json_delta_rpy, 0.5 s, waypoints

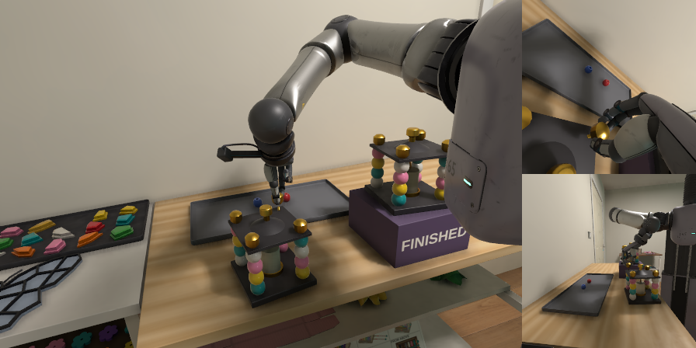R 359 -243 971, 0 -1 -100, 4 -100 1, 18, tips 12 23 104, 20 53 105, 5 53 104, -8 36 47. Base. Camera 255 316 1239, 22 -91 -36, -98 -20 -9

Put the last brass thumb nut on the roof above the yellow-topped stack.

{"arm": {"position": {"x": -1.1, "y": 0.2, "z": -7.5}, "rotation": {"roll": 0.0, "pitch": 0.0, "yaw": 0.2}, "grip": 0.04, "thumb": {"thumb_x": 1.1, "thumb_y": 9.3, "thumb_z": -2.1}, "index": {"index_x": -1.1, "index_y": -6.2, "index_z": -1.9}, "middle": {"middle_x": 0.0, "middle_y": -2.4, "middle_z": -1.0}, "ring": {"ring_x": 0.0, "ring_y": -0.9, "ring_z": 0.8}}, "base": {"forward": 0.0, "left": 0.1, "turn_left": 0.0}}
